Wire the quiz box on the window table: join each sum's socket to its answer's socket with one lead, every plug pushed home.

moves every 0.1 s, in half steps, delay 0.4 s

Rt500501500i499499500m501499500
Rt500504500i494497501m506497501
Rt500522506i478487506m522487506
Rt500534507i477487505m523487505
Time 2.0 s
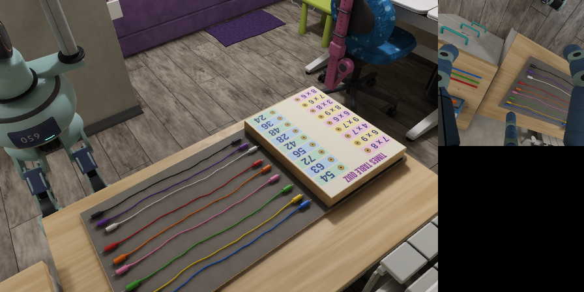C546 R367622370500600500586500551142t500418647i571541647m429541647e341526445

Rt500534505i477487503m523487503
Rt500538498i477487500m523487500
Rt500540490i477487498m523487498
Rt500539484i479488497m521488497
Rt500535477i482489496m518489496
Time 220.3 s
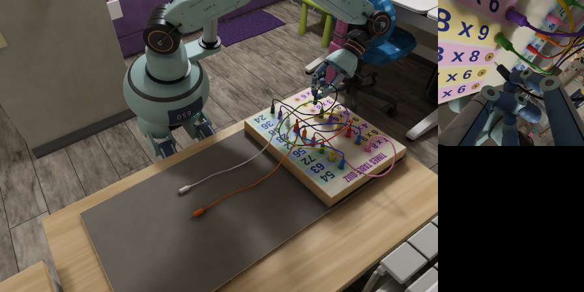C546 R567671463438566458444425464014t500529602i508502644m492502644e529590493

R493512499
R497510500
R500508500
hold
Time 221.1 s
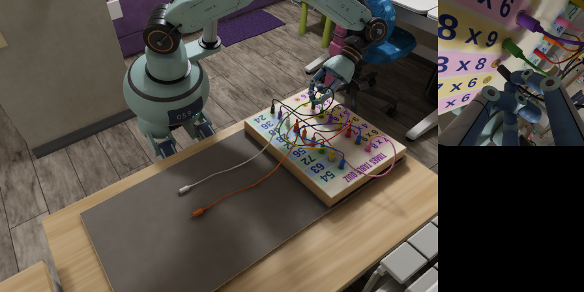C546 R566677463438567459444426464015t500529602i508503644m492503644e530592493

R505518504
R503520503
R503520503
R503520500
R503514500
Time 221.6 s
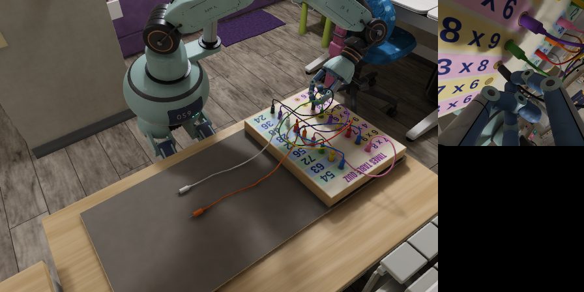C546 R567678463438567458444426464015t500528603i508505644m492505644e531593493

R502510501
R498498499i487492492m513492492
R494486495
R494488495
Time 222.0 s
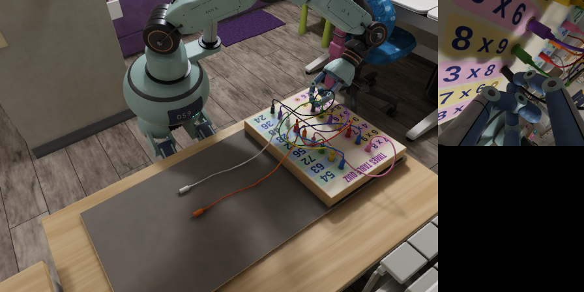C546 R567680464438567458444425464019t500529602i508508645m492508645e532595493

Ri488499494m513498493
R500498500i489501495m511501495
hold
Rt500500498i506503501m494503501
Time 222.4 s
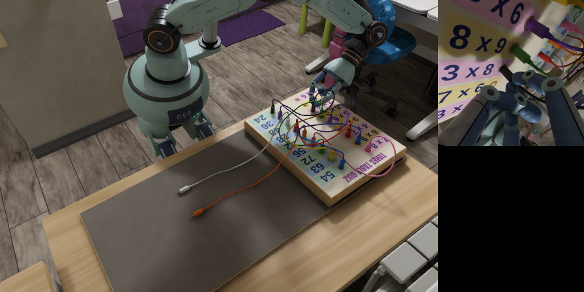C546 R567679463438567459444426464014t500529602i507503643m493503644e531593493

Rt500500499i510505502m490505502
Ri513507502m487507502
Ri508504502m493504502
Rt500500501i498500501m502500501
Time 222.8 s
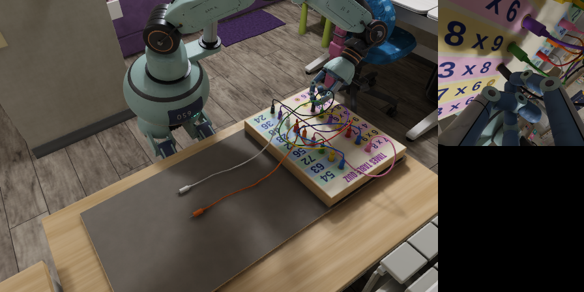C546 R567678463438567459444426463013t500528602i507503643m493503643e531593493

Ri494498501m506497501
Ri494497501m506497501
Ri496498500
Ri497499500m503499500
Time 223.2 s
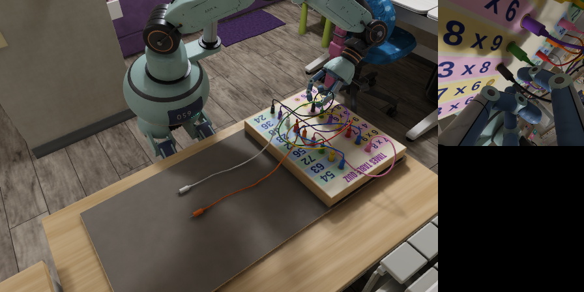C546 R567678463438567459444426463029t500529602i517508646m483509646e531593493

hold
Rm501500500
hold
hold
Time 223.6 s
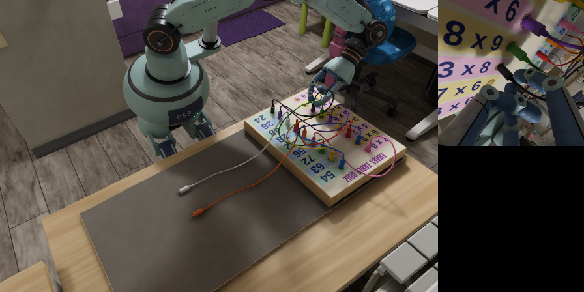C546 R567678463438567459444426463020t500529602i511506646m489506647e531593493

R508480506
R515458510
R509432505502496501500
R497414495508492506500
R481410479518482512500
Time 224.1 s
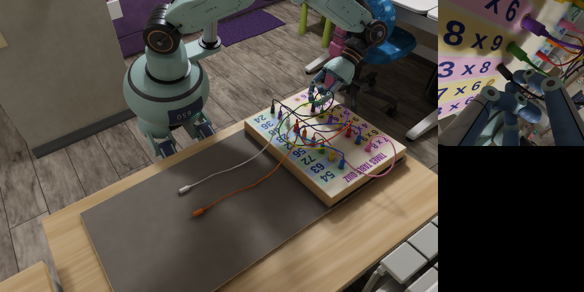C546 R567677464438567459444426463019t500529602i510506646m490506647e531592493

R465418467528470520500t500500499
R453442457531464522500
R448464453534464522500
R445478447535464523500
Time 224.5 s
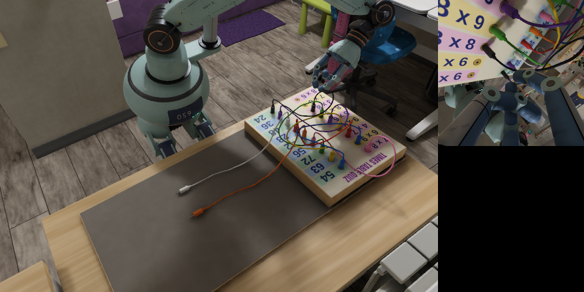C546 R567660462438567459450426454019t500528602i510506646m490506647e526584493

R443488446534464522500
R442494448532464524500t500500501
R442496448532464524500
R443498446534462522500
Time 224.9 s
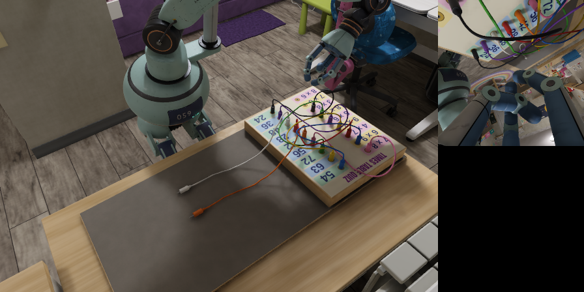C546 R555650452439567459479436426019t500529601i510506646m490506647e515573488

R443500446534462522500
R440500446534464522500
R440498446534464522500t500500499
R440498446534462522500
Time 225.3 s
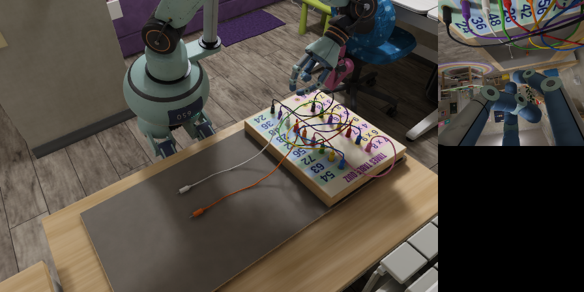C546 R543649440439567459512456411019t500529602i510506646m490506647e507567484

R442500448534462522500
R443500446532464521500
R443500446532464521500
R442500448532462524500t500500501
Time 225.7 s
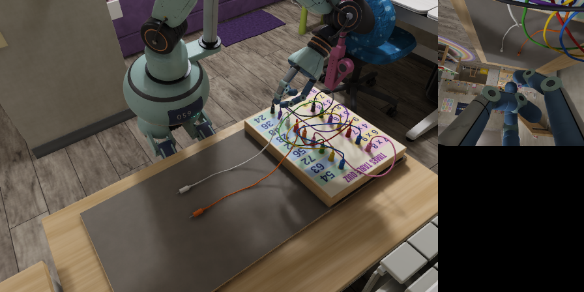C546 R529649428439568459542484411019t500529602i510506646m490506647e498562480

R442498448532462524500
R442498445534462522500
R442500445534462522500
R440506446534462522500
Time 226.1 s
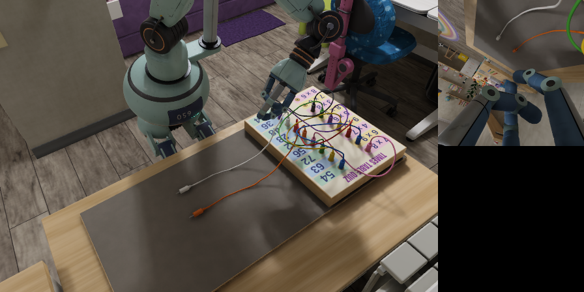C546 R516650417439568459565514426019t500529602i510506646m490506647e492559477

R442514448534462522500t500500499
R445522450532462524500
R449532451532462524500
R451544455534462522500
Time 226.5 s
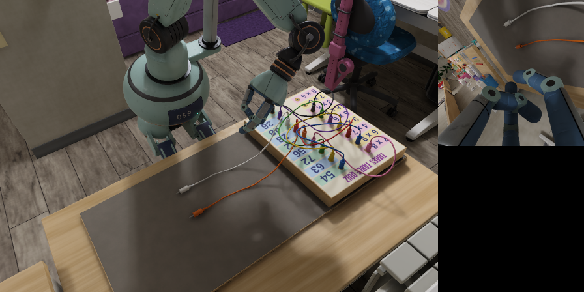C546 R504650405439568459578542454019t500528602i510506646m490506647e486558474

R456552462532462521500
R464560468532462521500t500500501
R471568472532462521500
R475580474529466521500
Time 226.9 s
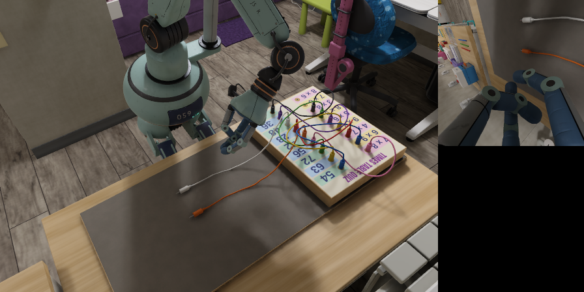C546 R492657394439568460577563490019t500529601i510506646m490506647e484560469

R475584477525472517500
R477576481515482510500
R481564485507490503500t500500499
R488546490
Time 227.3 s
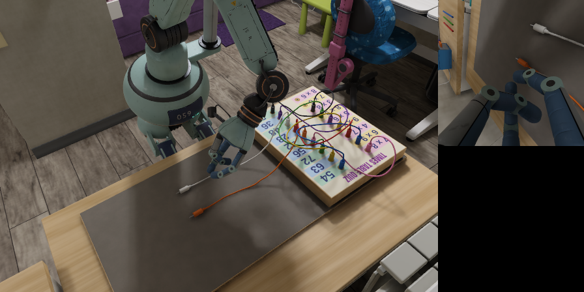C546 R485672388439568460563573526019t500529602i510506646m490506647e487567460

R492530494500498500500
R495514496
R498504499
Rt500500501
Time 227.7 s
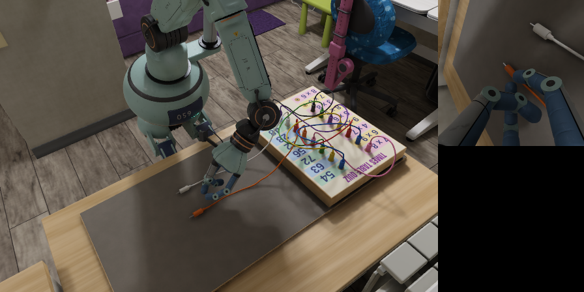C546 R481686384439568460557573538019t500529602i510506646m490506647e489574453

hold
R500502497
R495512481
R494522467
R495522475500498500500t500500499
R499518492500498500500
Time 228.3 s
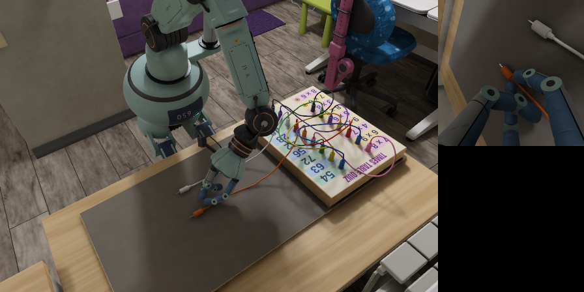C546 R480688383439568459557573538019t500529602i510506646m490506647e489576452

R500516500
R500514500
R500510500i500501501
Rt500500501i500504502m500504501
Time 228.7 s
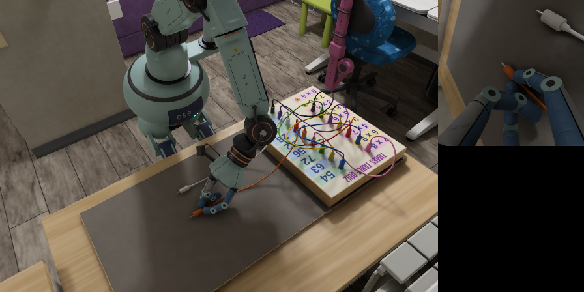C546 R479692378439568459556573538019t500529602i510506646m490506647e490580448

Ri500508503m500508502
Ri500511504m500511503
Ri489502496m511502496
Ri484495489m517495489
